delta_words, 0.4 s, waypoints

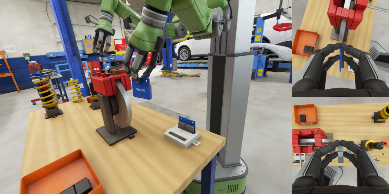R -226 -18 690, -33 91 -26, -62 0 78, 0, tips 19 -7 146, 18 6 146, -18 14 146, -18 -14 146. L -38 67 415, -40 85 34, 65 0 76, 0, tips 18 7 146, 18 -6 146, -18 -7 147, -18 10 147. Base. Camera 331, -4 32 95, 99 11 0

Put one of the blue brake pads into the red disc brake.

R right 0t500502499i500497499m500495499r500505499 L left 44 up 83 away 23 ccw 2t500498499i500503498m500506498r500495498
